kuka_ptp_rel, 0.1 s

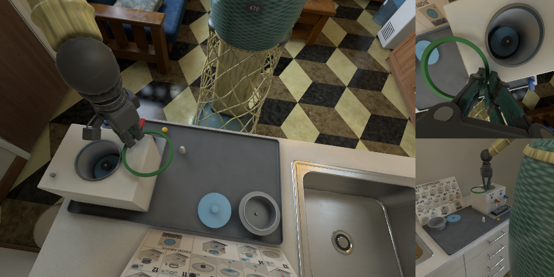R joints 135 31 27 108 125 51 68, 720 -231 239, 0 1 -100, -44 -90 -1, 11. Torso joints 812. Base. Camera 919 -3 708, -46 -6 -88, -24 97 6

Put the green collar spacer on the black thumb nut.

PTP_REL {A1 -0.20, A2 1.43, A3 -0.48, A4 -1.47, A5 -0.16, A6 0.94, A7 -2.17}
GRIP(0.0)
